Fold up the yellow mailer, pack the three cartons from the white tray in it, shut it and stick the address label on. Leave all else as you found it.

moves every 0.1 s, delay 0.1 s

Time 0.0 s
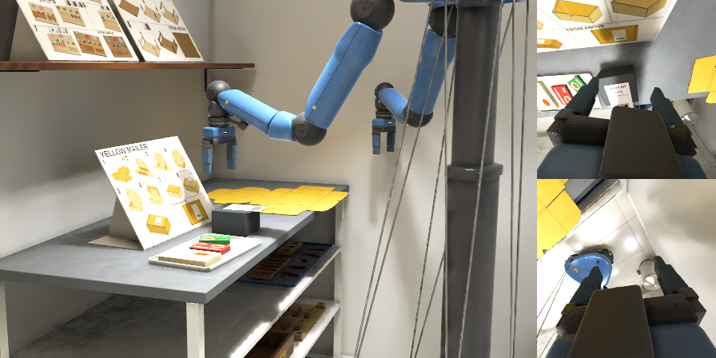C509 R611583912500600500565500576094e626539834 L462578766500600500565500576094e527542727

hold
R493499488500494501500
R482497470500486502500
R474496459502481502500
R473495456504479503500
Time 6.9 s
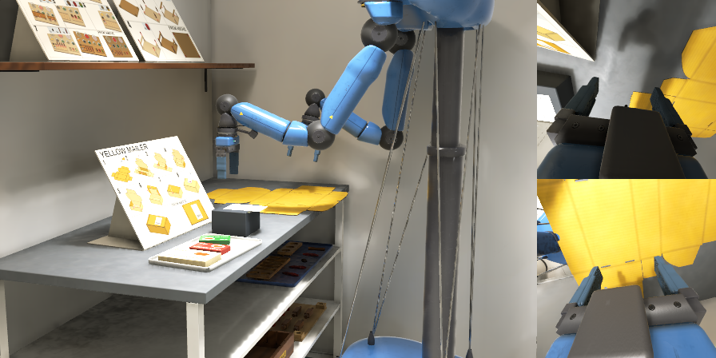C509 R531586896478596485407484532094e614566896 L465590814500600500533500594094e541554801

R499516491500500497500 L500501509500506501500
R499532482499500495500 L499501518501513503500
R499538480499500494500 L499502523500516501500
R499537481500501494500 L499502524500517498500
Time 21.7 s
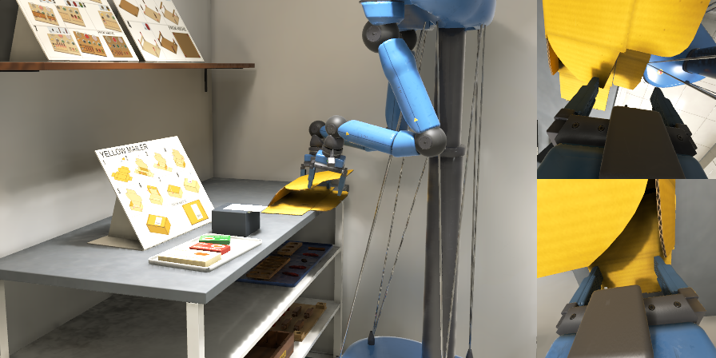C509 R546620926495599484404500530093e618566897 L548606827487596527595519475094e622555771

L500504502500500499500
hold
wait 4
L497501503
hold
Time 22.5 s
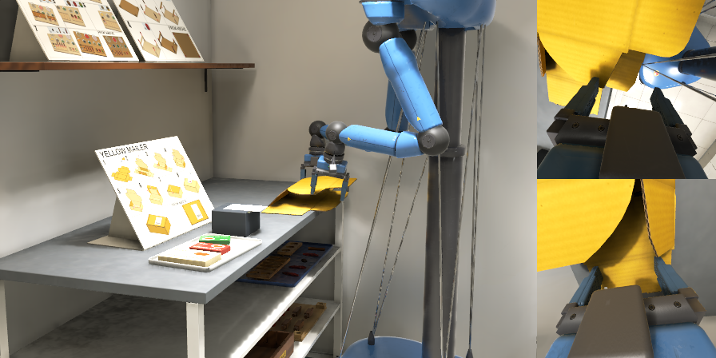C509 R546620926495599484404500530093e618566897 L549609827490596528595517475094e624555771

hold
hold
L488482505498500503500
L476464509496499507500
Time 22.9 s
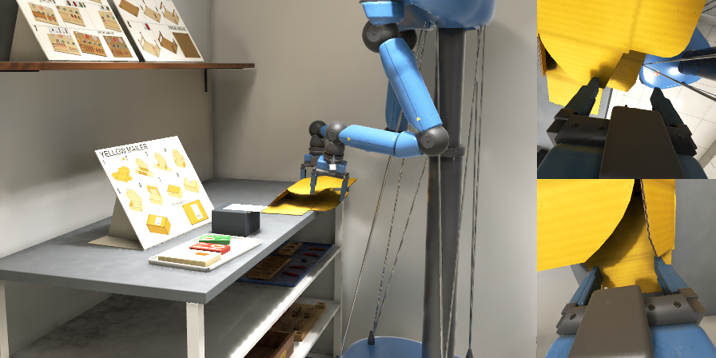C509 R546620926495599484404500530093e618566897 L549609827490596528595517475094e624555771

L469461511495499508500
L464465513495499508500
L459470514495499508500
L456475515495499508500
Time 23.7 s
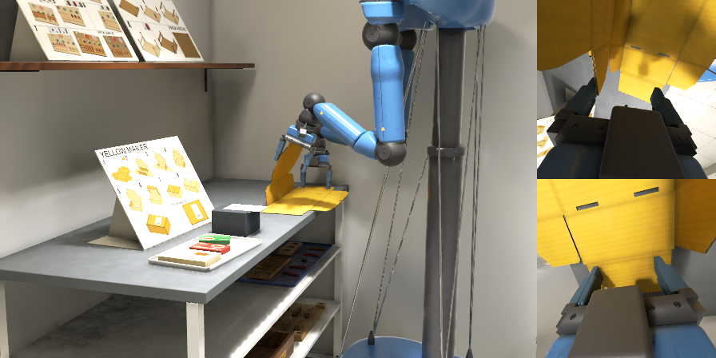C509 R546620926495599484404500530093e618566897 L515584837465593513589537474094e595566786

L455501515496500496500
R501513500499500500460 L464504509497500493500
R503498499499500501460 L477506490498498495500
R508483496499500501460 L489507472500496498500
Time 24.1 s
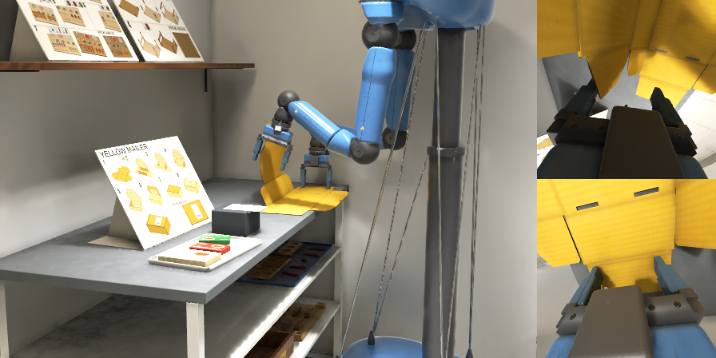C509 R546620926495599484404500530094e618566897 L497585841471595509591531472094e576566799

R517478487499500503500 L502508472501491499500
R527485478500501503460 L512508482502485498500
R535493471501501504460 L517509490502482497500
R538498467501501505460 L518510495502482497500
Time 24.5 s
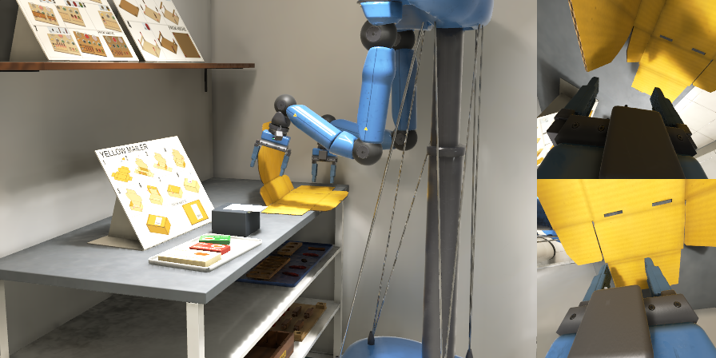C509 R555613920491598484405496530055e627566892 L498588831473596506596527489094e579566797

R539500467500501505460 L517511497501482497500
R538501467500501505460 L516511498501482496500
R533502466500501504469 L516511499502482496500
R526502465500500504500 L516511499502483496500
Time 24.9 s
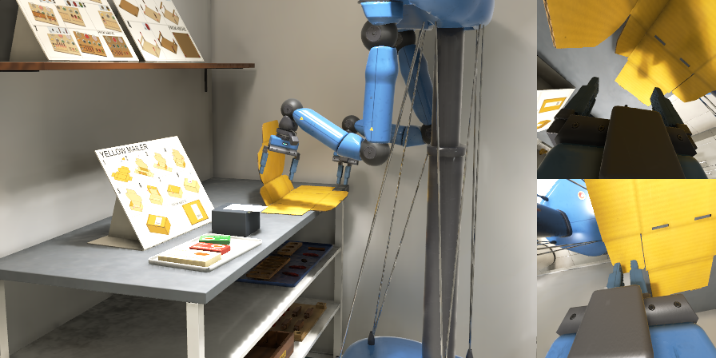C509 R572613904483597485406489532009e651560880 L506593830477597501596522517094e584566794

R515504465500500504500 L514510501502485497500
R506506466500501504500 L510509505501487498500
R502508468500501504500 L507509509501487497500
R499514472500500503500 L505509513502485496500
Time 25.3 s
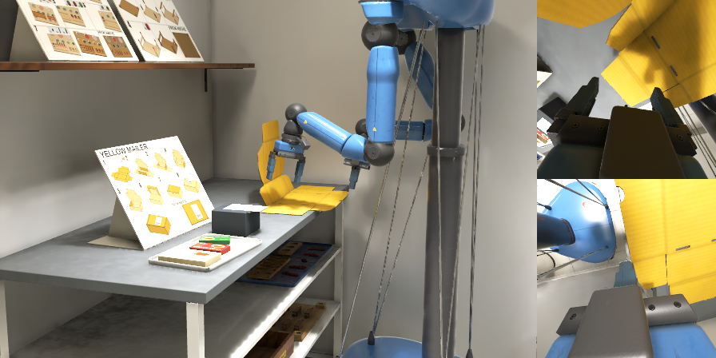C509 R578615891478596486407483532000e670552889 L511597830481598499591518537094e587566792

R496517478500500502500 L503509517502483496500
R497510488 L502510518502482497500
R499503496499500501500 L502509517502482497500
L502508517502483496500
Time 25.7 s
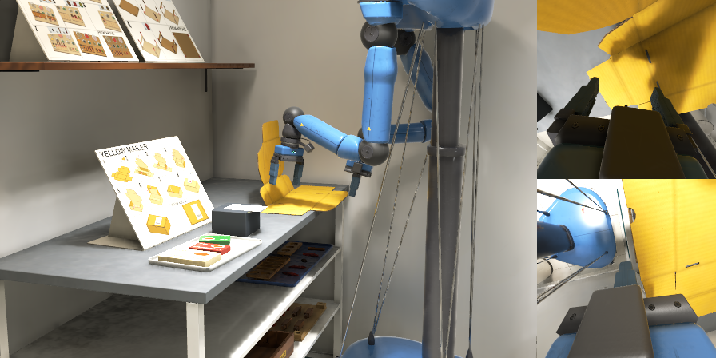C509 R577620881474596486408480533000e669552905 L513602838487599497578512562094e583566795

R501500499500500500500 L503508517502483496500
L503509518502482497500
L502509518502482497500
L502509518502482496500
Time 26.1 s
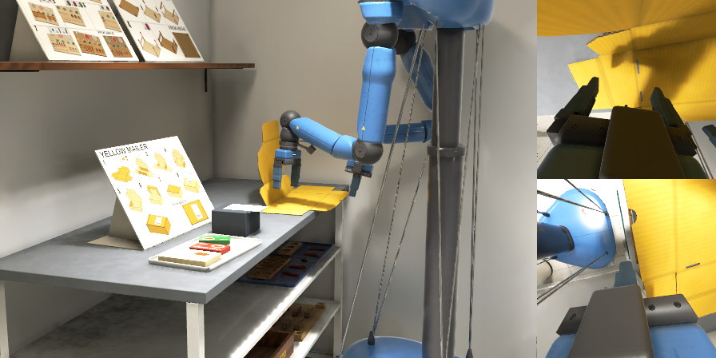C509 R577620881474596486408480533000e670551905 L514605846493600497558506581094e579566798

L502509518503482496500
L501510518503483497500
L501513518502485497500
R500500500 L500522518501491498500
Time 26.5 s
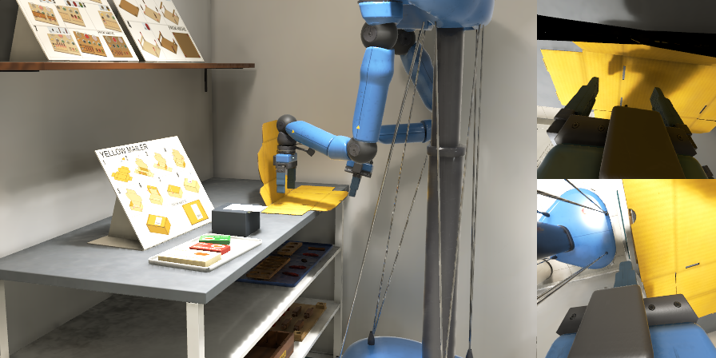C509 R577620881474596486408480533000e670551905 L515609853499600499537501593094e575565802

L498529516
L498529509
L499523503
L500512500
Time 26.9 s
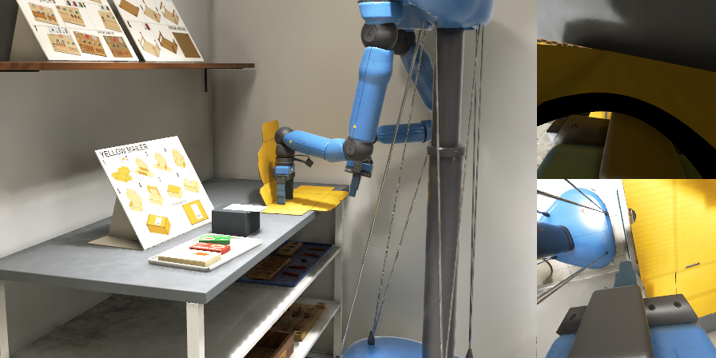C509 R577620881474596486408480533000e670551905 L514621860501600500530500595094e572565805

hold
hold
hold
hold
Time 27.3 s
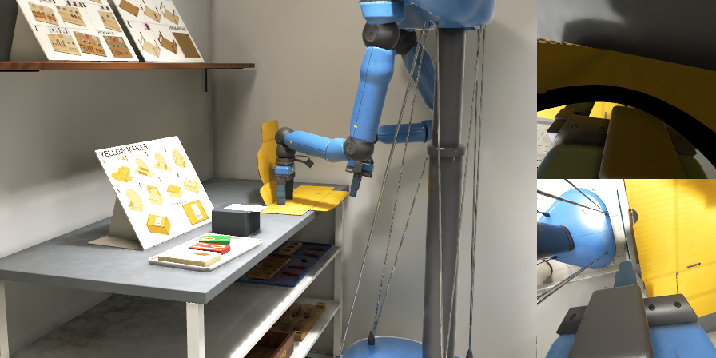C509 R577620881474596486408480533000e670551905 L514621860500600500530500596094e572564805

R498500501
R497500502
L500511499
R497500501
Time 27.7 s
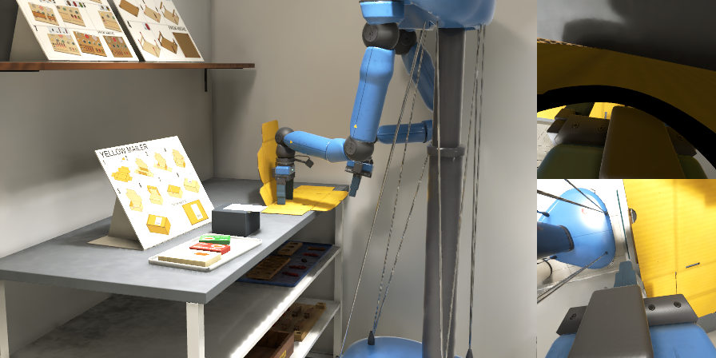C509 R577620881474596486408480533000e669552904 L514621860500600500530500596094e572564805

hold
hold
R497505501
R496510501
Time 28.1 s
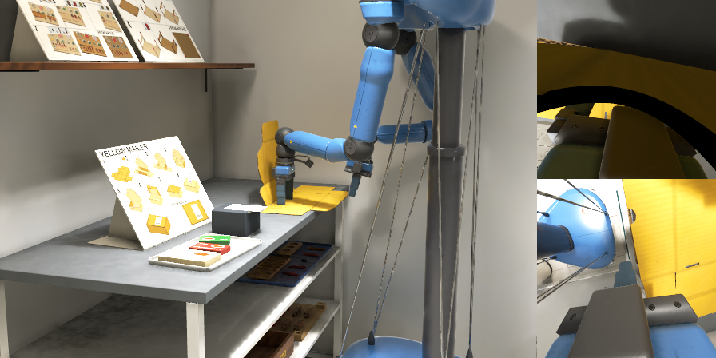C509 R577620881474596486408480533000e669552904 L514621860500600500530500596094e572564805

R495511501
R493509502
R490506503
R489502503
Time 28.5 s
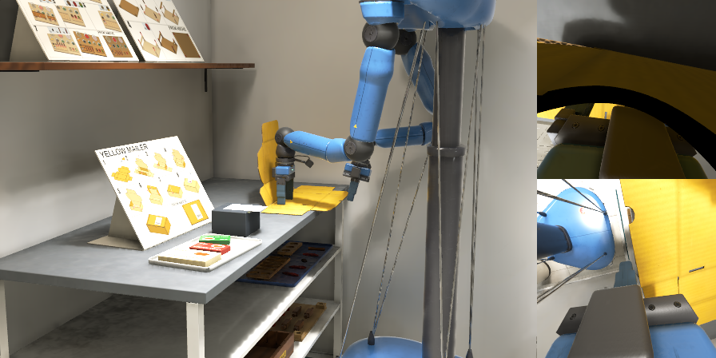C509 R575625882474596486408480533000e667553903 L514621860500600500530500596094e572564805

R492495503
R496489502501501499500
R495486502
R493486502
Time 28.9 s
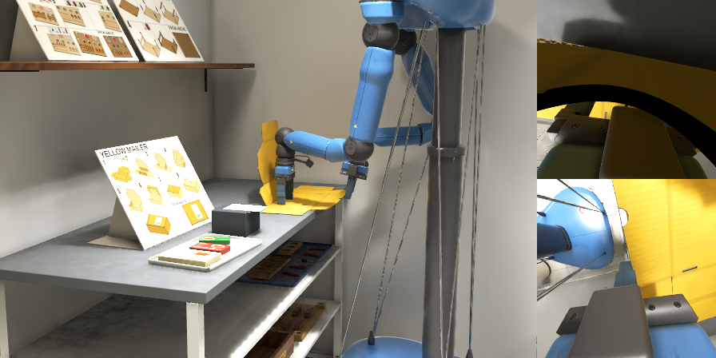C509 R573622882475596487408480533000e665554901 L514621860500600500529500596094e572564806

R492486502
R490485502499500501500
R485481503
R479477505
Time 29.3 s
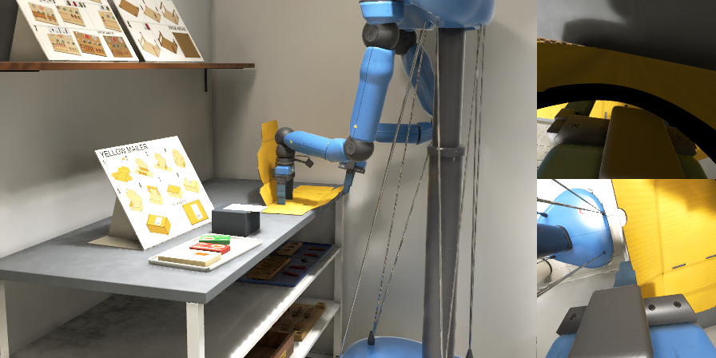C509 R571616883475596487408481533000e664555900 L514621860500600500529500596094e572564805

R473479507
R470484508
R467491509
R466498509
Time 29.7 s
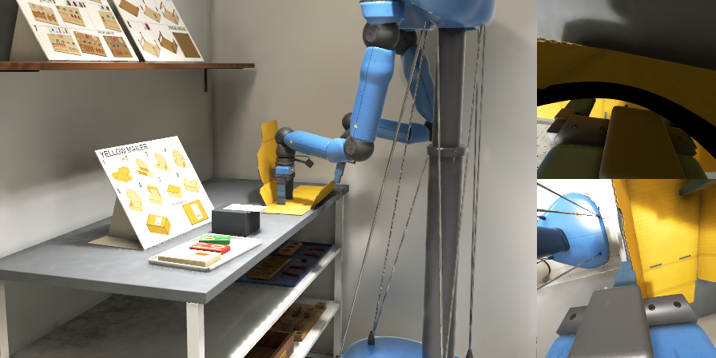C509 R561607886475596486408480533000e656559896 L514621860500600500529500596094e572564806

R467505510
R469511509
R475515508
R481516506
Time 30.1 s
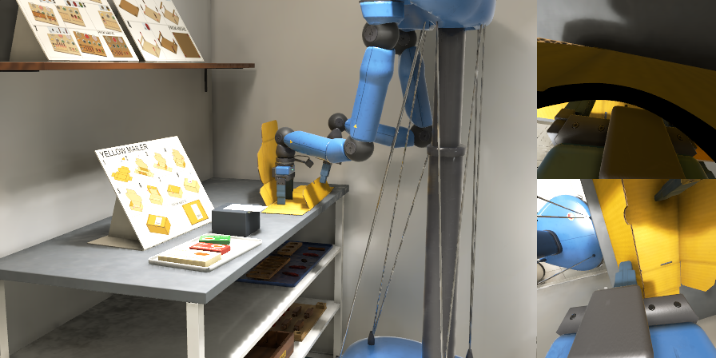C509 R549609890474596486408480533000e643563894 L514621860500600500529500596094e572564806

R490511503
R496505501
R497504501
hold
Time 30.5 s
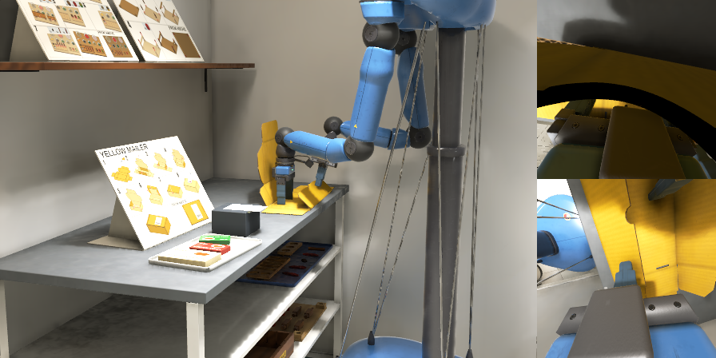C509 R546612891474596487408480533000e639564894 L514621860500600500529500596094e572564806

hold
hold
hold
hold
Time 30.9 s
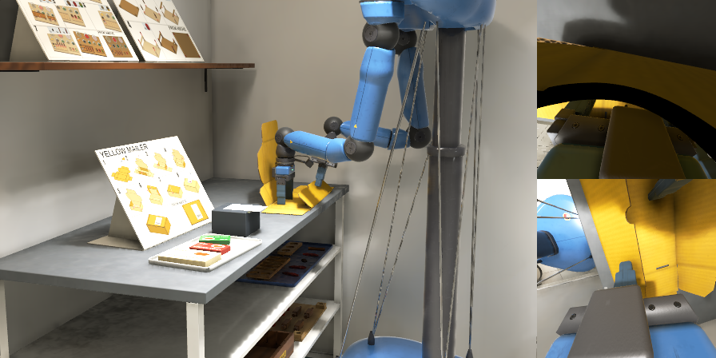C509 R545612891474596487408480533000e639564894 L514621860500600500529500596094e572564806

R516494499502500499500
R535486497504500498500
R543490499505500498500
R543499503505500498500
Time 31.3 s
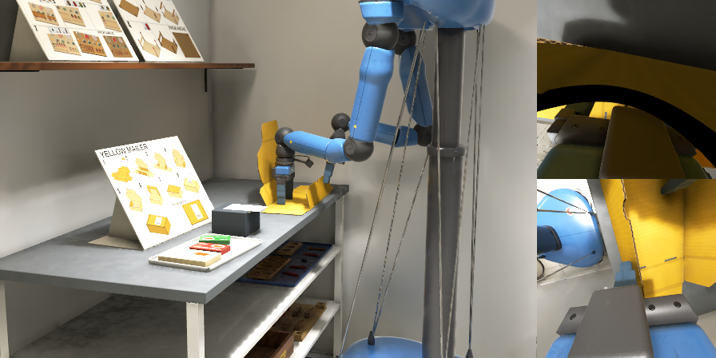C509 R555608890475596491408480533000e647563894 L514621860500600500529500596094e572564805

R539505512505500498500
R532509520504500498500
R525509524504500499500
R517507522503500499500
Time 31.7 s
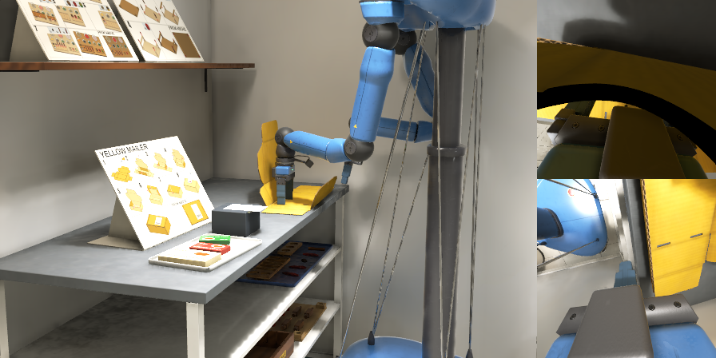C509 R572611896477597497407479531000e663556893 L514621860500600500529500596094e572564806

R508504513502500499500
R502502505
hold
hold
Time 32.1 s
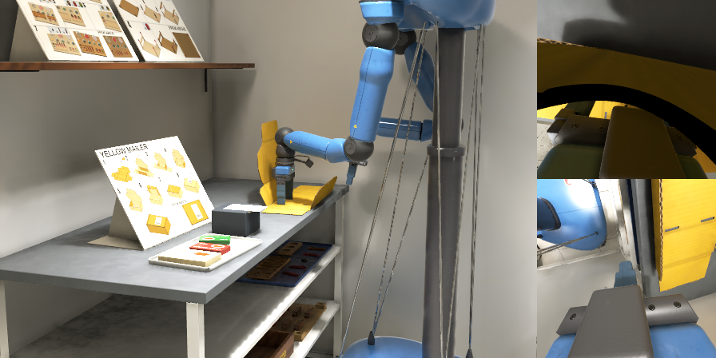C509 R576612901478598500407479531000e667553886 L514621860500600500529500596094e572564806

R484500511498500503500
R470501521497500507500
R465503521499500505500
R464504516502499502500
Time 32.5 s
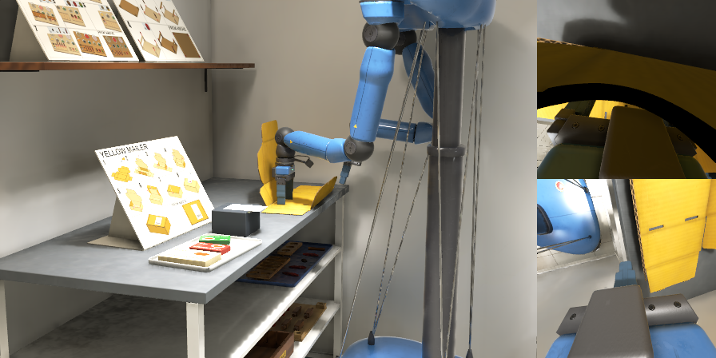C509 R568612906472596497409474531000e661556881 L514621860500600500529500596094e572564806

R463501508503500500500
R463501499503501499500
R465500487503500499500
R471497477503500499500
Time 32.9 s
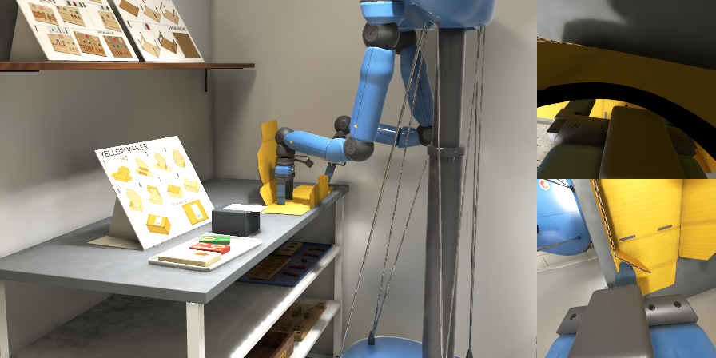C509 R553612908472596501408473530000e648562888 L514621860500600500529500596094e572564806

R481498469
R490501465
R500504469
R506505477
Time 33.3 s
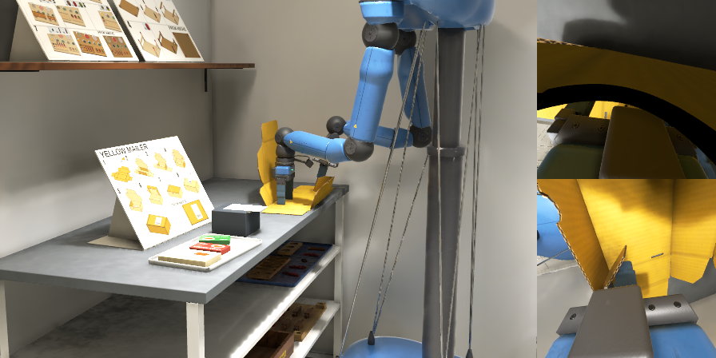C509 R547611894472596504408472529000e642564896 L514621860500600500529500596094e572564805

R505504488
hold
R499501500
R495501501
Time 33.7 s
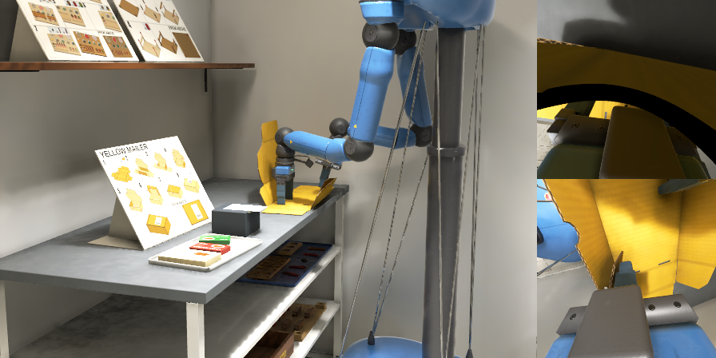C509 R549613889472596503408472529000e644563898 L514621860500600500529500596094e572564806

R478500508
R461499515
R457498518
R462498520
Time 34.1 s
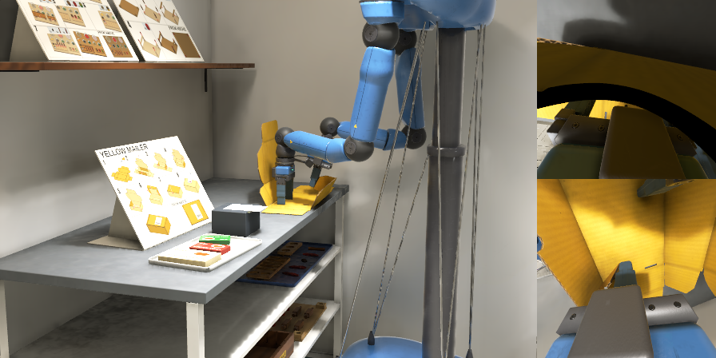C509 R540612892472596503408473529000e635565896 L514621860500600500529500596094e572564806

R477498524498500501500
R491498530496500503500
R502498537493501504500
R508497539491501505500
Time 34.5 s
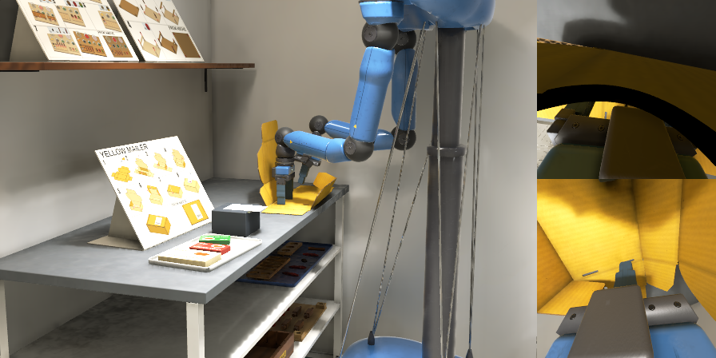C509 R530611905470595498409472531000e626566894 L514621860500600500529500596094e572564805

R505498526
R500500509499500501500
hold
hold
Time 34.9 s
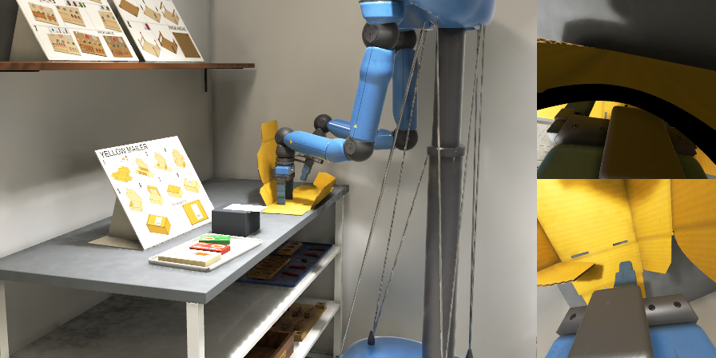C509 R533610914466594492411470533000e627566893 L514621860500600500529500596094e572564805

hold
hold
R498502500
hold
hold
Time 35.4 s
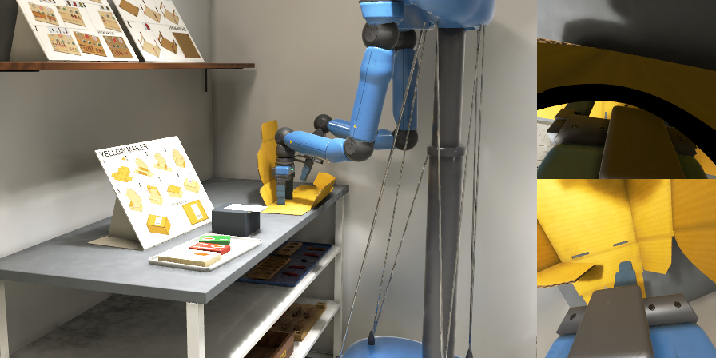C509 R533610914466594492411470533000e627566893 L514621860500600500529500596094e572564806

hold
R503499519495501502500
R506498536491501505500
R499499536491501505500
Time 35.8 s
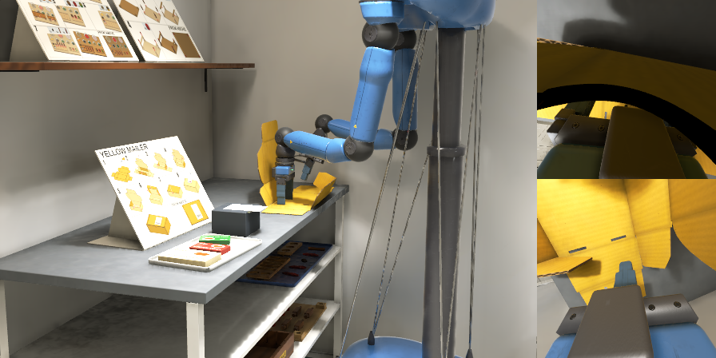C509 R534610919463592488412469535000e627566893 L514621860500600500529500596094e572564806

R487501528493500504500
R471504521492500504500
R459506518490501505500
R454506517491501505500
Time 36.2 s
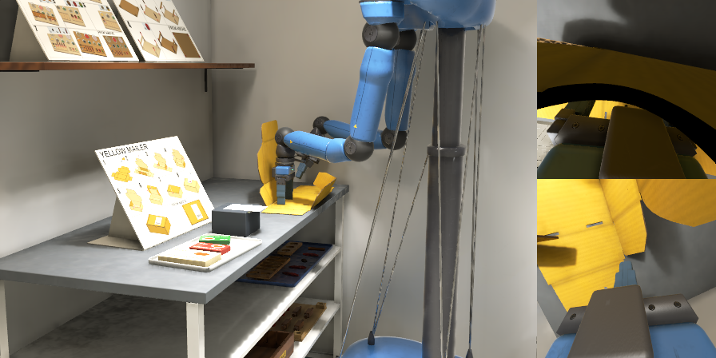C509 R528610930457588478414468539000e618566897 L514621860500600500529500596094e572564806

R457506512493501504500
R471506493493502505500
R490505475494502505500
R510498476497502505500
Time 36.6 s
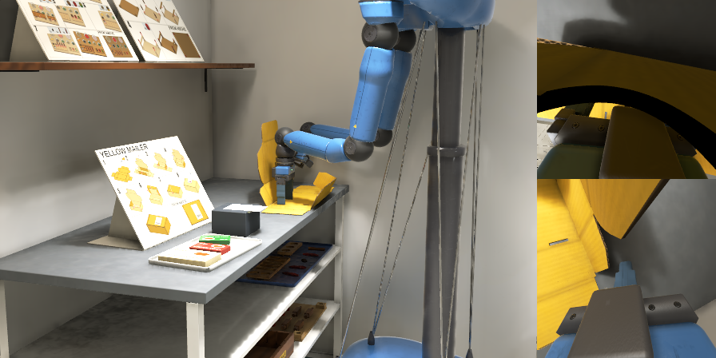C509 R511613932449580467417467545000e606564906 L514621860500600500529500596094e572564805

R524491485502502504500
R526492484508502500500
R522495480513501497500
R516498475515499494500
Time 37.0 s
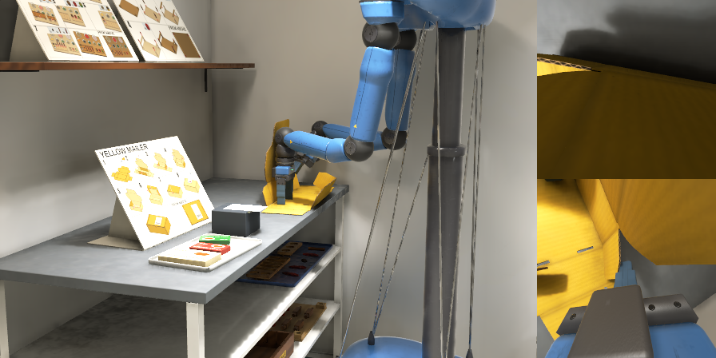C509 R521609923446580474420460545000e618566897 L514621860500600500529500596094e572564806

R511500471515499492500
R505501469514499492500
R499503469513499492500
R491505469512499495500
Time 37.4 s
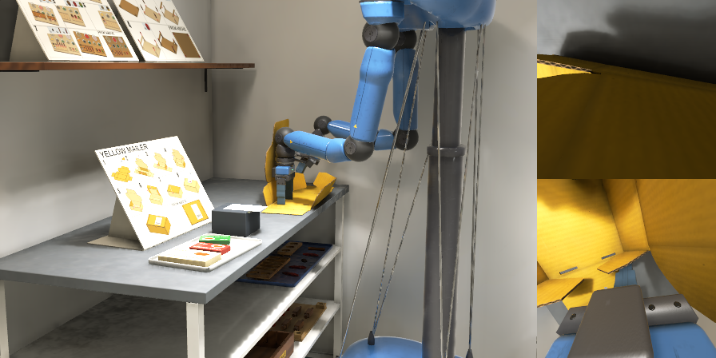C509 R526609910455589493415460535000e627566893 L514621860500600500529500596094e572564806

R485506471509500498500
R483509477505500500500
R483510485
R489506493500500501500
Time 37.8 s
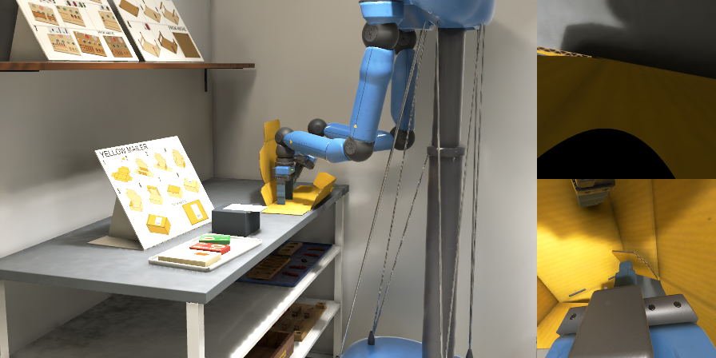C509 R520611899458591504414459530000e624566895 L514621860500600500529500596094e572564806

R495502498
hold
hold
hold
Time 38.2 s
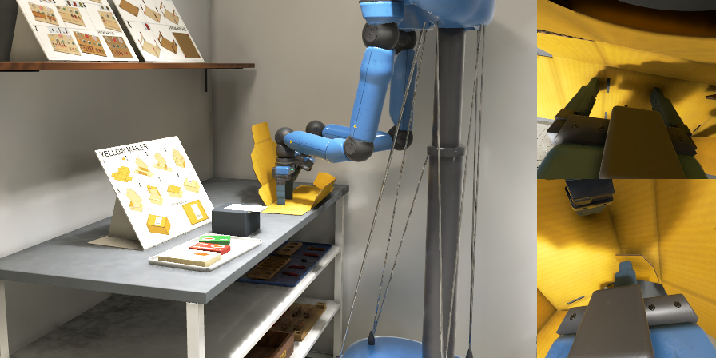C509 R518612898457590504415458530000e623566895 L514621860500600500529500596094e572564806

R520500494499500493500
R539498489499499487500
R535492490499499487500
R523485493499499489540
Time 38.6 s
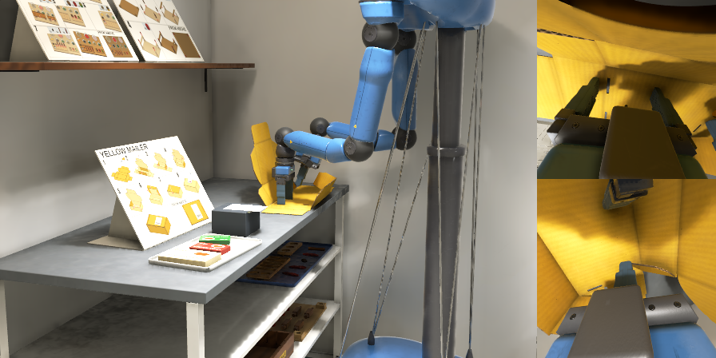C509 R529611895468595502410468530000e626566895 L514621860500600500529500596094e572564805

R512473498499499488540
R505465503500499487540
R502473511500500489540
R502486520499500491540
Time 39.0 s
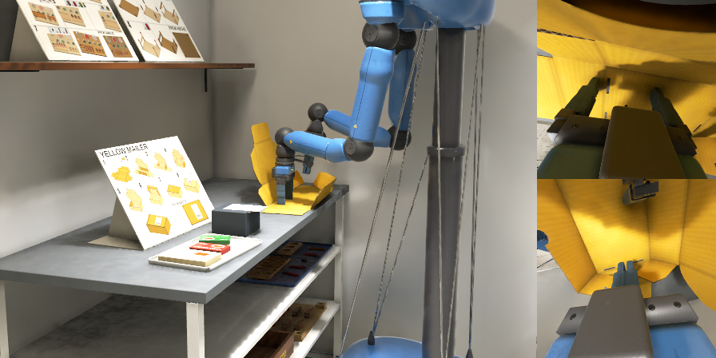C509 R535599894484599502406484529010e621566895 L514621860500600500529500596094e572564806

R503495526500500494540
R503501527501499497540
R502503518501499499540
R499502507500500499529
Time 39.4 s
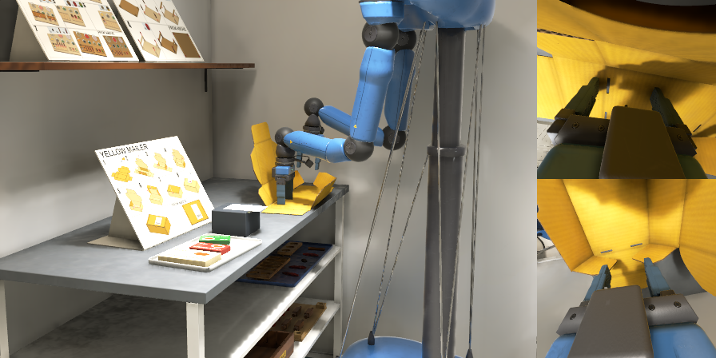C509 R537597905491600501405491529068e616566896 L514621860500600500529500596094e572564806

R498500501
R498500500
hold
hold
R498505501500500499500
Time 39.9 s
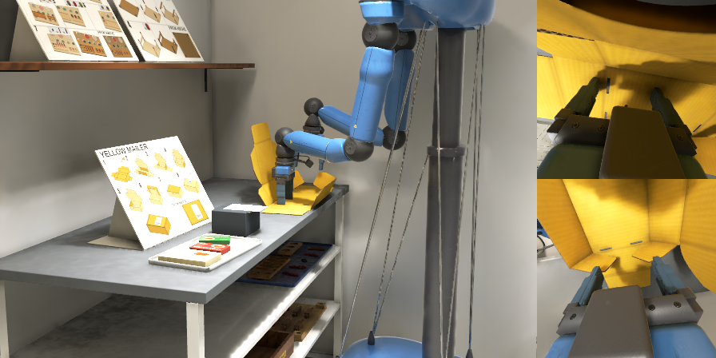C509 R537597905491600501405491529090e616566896 L514621860500600500529500596094e572564806

R498509500500500498500
R498510500500500497500
R499509500500500496500
R500508500
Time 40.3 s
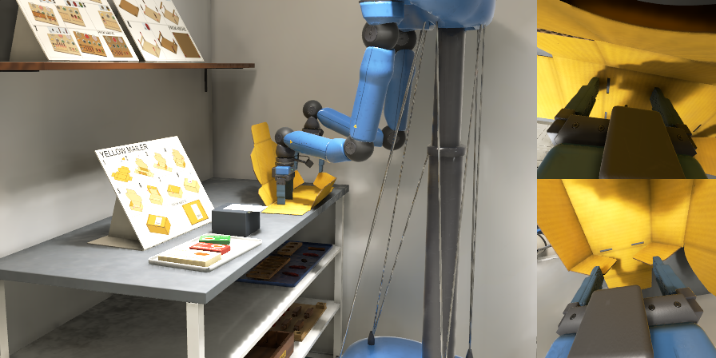C509 R537600905494600502404494529090e616566896 L514621860500600500529500596094e572564806

R500509500499500498489
R501511500
R501513500500500500476 L501508498500501500460
R501513500 L500494494500500500460
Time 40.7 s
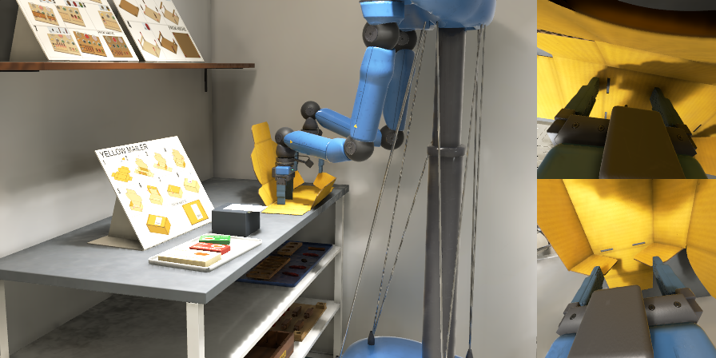C509 R537600905496600501404496529083e614566896 L514621860500600500529500596094e572564806

R501511500500500500487 L501480487501500501460
R502511499499500499500 L502477476502501502500
R502510499499500498489 L506485464502500502460
R502511499 L508492455502500503460
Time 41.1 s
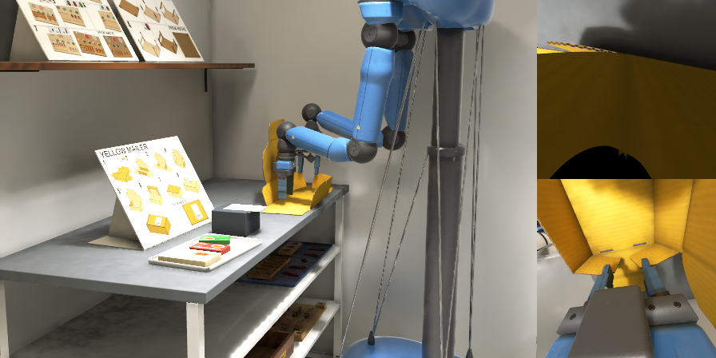C509 R538602905495600502404495529052e616566896 L515615854498600502529499596074e576566801

R501509499499501498490 L509496451502500503460
R502511499499501497500 L510497450502500503460
R502510500499500497491 L512497452501500503468
R502511500498500495500 L519498462501500502500
